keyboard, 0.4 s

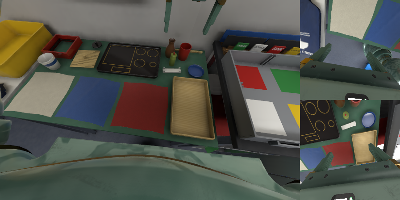R 112 181 335, 0 100 0, 100 0 -10, 110. L -537 201 147, 0 100 0, 100 0 -10, 110. Base. Head 6 64. Camera 440, 0 90 44, 100 0 0

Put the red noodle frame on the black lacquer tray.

B 12 18 0.0
